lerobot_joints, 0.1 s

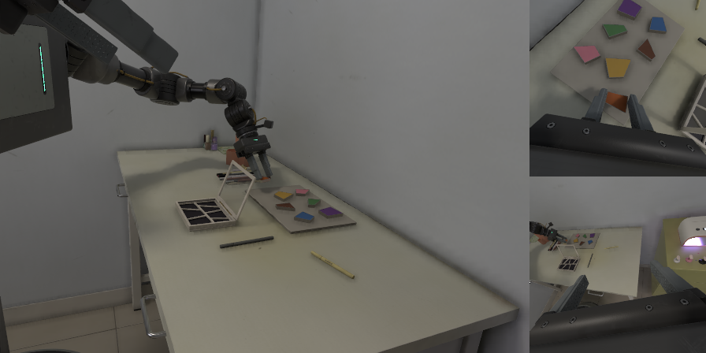R joints 99 79 -60 116 -66 21 -82, 502 -362 417, 57 60 -56, 73 -69 -1, 110. L joints 49 63 -47 89 -62 -5 -114, 583 437 67, 45 -34 -83, -61 -79 -1, 38. Torso joints 668. Camera 652 -715 420, -5 95 -30, 100 7 6
{"right_j1.pos": 99.1, "right_j2.pos": 78.5, "right_j3.pos": -59.9, "right_j4.pos": 116.4, "right_j5.pos": -65.7, "right_j6.pos": 21.4, "right_j7.pos": -81.8, "right_grip.pos": 100, "left_j1.pos": 49.2, "left_j2.pos": 63.1, "left_j3.pos": -47.4, "left_j4.pos": 89.5, "left_j5.pos": -62.2, "left_j6.pos": -5.3, "left_j7.pos": -114.2, "left_grip.pos": 35, "t1.pos": 667.5}

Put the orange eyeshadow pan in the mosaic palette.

{"right_j1.pos": 99.1, "right_j2.pos": 78.6, "right_j3.pos": -59.9, "right_j4.pos": 116.4, "right_j5.pos": -65.7, "right_j6.pos": 21.4, "right_j7.pos": -81.9, "right_grip.pos": 100, "left_j1.pos": 53.2, "left_j2.pos": 64.9, "left_j3.pos": -45.7, "left_j4.pos": 98.7, "left_j5.pos": -68.4, "left_j6.pos": -6.1, "left_j7.pos": -106.0, "left_grip.pos": 30, "t1.pos": 667.6}
